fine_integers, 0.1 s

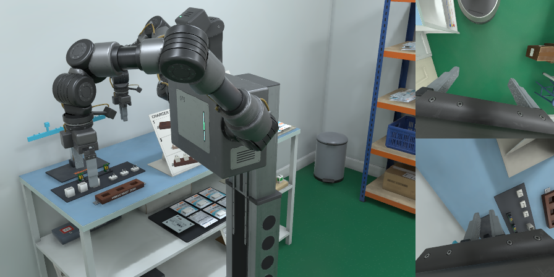R 114 -729 1016, 0 0 -100, 0 100 0, 21. L 547 202 1232, 0 0 -100, 0 100 0, 110. Base. Camera 776 1183 1703, -47 -80 -38, -86 51 -2
11412,-72931,101607,37,-31389,44,2069,54696,20229,123161,-1,-31395,5,11000,0,0,0

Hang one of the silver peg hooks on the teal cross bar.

11307,-72829,101626,39,-31421,52,2069,54671,20243,123157,0,-31413,1,11000,-3986,202,-1090
